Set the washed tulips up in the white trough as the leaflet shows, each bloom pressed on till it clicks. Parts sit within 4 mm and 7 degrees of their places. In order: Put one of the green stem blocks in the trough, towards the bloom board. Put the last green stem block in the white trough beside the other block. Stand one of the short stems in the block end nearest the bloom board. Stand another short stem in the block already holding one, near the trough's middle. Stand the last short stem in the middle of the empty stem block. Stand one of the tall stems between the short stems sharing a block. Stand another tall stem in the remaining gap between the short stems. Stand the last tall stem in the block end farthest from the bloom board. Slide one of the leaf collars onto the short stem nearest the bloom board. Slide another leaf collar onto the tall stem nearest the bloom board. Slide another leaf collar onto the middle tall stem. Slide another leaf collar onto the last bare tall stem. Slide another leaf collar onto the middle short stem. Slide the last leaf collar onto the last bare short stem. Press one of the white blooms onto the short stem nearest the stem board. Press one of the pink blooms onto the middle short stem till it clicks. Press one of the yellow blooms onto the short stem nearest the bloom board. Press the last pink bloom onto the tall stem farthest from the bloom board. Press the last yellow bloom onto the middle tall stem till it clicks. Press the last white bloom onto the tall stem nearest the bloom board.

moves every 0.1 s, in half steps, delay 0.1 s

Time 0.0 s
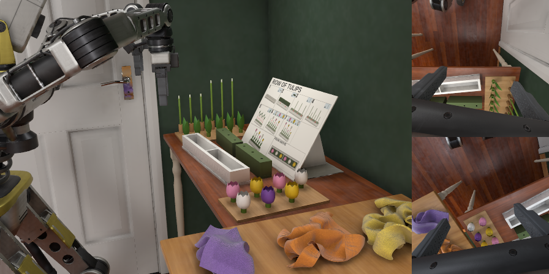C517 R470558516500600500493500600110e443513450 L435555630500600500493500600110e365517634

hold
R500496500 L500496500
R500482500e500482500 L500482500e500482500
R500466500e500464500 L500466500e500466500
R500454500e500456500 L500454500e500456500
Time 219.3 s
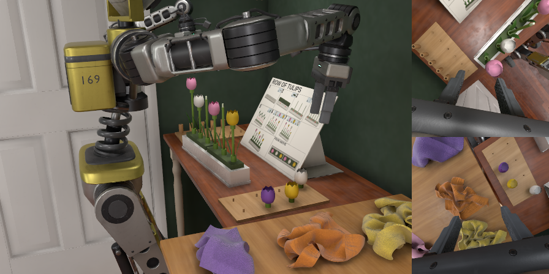C517 R562565475482598503502497600057e519514423 L487551644511599492440500420052e412524652

R485588560503534509500e523518523 L524460596505500503500e549484507
R485588560503532509500 L523462591505500506500e548478504
R485588560503532509500 L518470570
R488588560503534509500 L512480547503500502500
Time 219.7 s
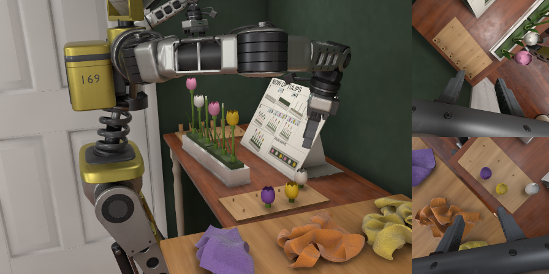C517 R559584489476597510528497596056e524519429 L491542663508600494440499420052e423520654

R489588558503534509500 L506492523
R488588557503534509500 L502498508
R489586555503532509500e522536539
R489580551503530509500
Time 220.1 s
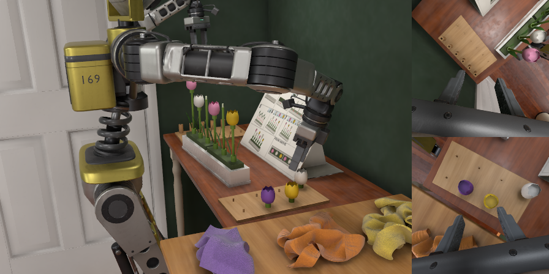C517 R556604502472594518552499585056e530527436 L492540668507600495440500420052e427519654

R493564539503524507500
R497542522501516503500
R499520512
hold
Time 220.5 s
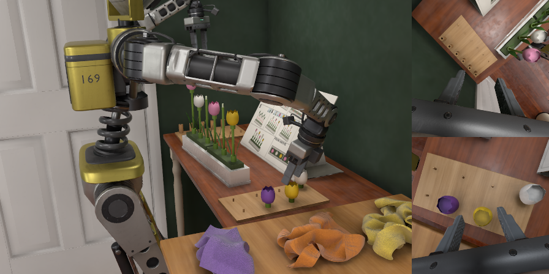C517 R555616509471593524565501576056e532534443 L493540668507600495440500420052e427519654

hold
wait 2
R500512500
R500526500502500501500
R500540500
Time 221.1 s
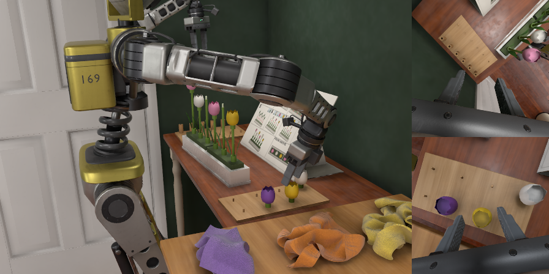C517 R555618509472593524565500576056e533535443 L492540668507600495440500420052e427519654

R501546498
R498542499
R498530499
R500514500
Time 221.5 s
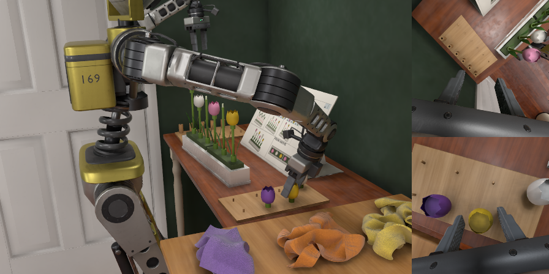C517 R555627509471592524565500576056e533540446 L492540668507600495440500420052e427519654

hold
hold
R500500500501500498460
R501500498501500498460
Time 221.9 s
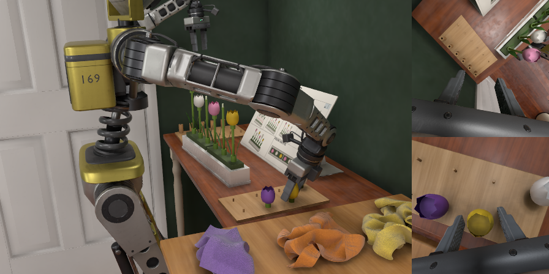C517 R554628509471593524565500576056e533541446 L492540668507600495440500420052e427519654

R501500498500500500460
R500500500499500502490
R500500500500500500490
R500500500500500500490
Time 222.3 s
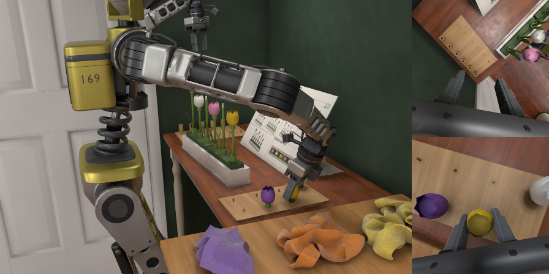C517 R555628509471593524564500576038e533541446 L492540668507600495440500420052e427519654

hold
hold
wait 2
R500480500
R499458504
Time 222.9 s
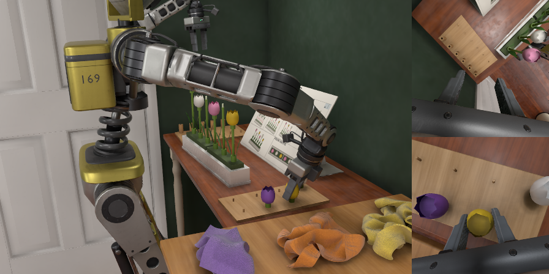C517 R554628509471593524564500576038e533541446 L492540668507600495440500420052e427519654

R500440524
R499430548e515462520
R491434569
R481442584500498500500
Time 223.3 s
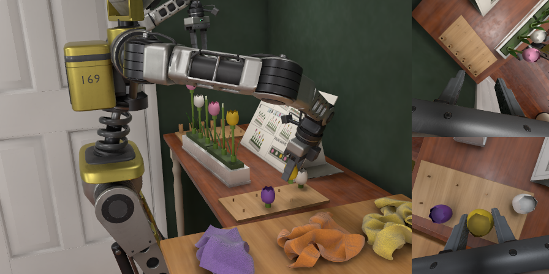C517 R554614516471593524565500576038e534535447 L492540668507600495440500420052e427519654

R473448593
R468452592500498500500
R464454592 L500500500
R460454591
